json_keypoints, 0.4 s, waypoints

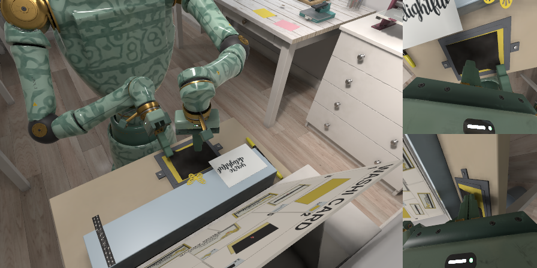R 487 -49 28, 82 -1 -57, -57 0 -82, 0. L 535 24 60, 0 1 -100, -49 -87 -1, 0. Base. Camera 945 -219 616, -58 36 -73, 53 85 0
{"right": {"points": [388.2, -47.6, 96.3, 492.6, -48.7, 36.4, 481.1, -48.7, 19.8]}, "left": {"points": [534.6, 23.0, 180.5, 529.8, 15.0, 60.4, 539.5, 32.5, 60.6]}, "base": [0.0, 0.0, 0.000]}

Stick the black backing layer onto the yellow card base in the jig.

{"right": {"points": [387.9, -47.3, 96.6, 492.4, -48.5, 36.7, 481.1, -48.4, 20.2]}, "left": {"points": [534.0, 14.3, 179.6, 530.4, 5.8, 59.5, 540.1, 23.3, 59.7]}, "base": [-0.1, 0.1, 0.000]}
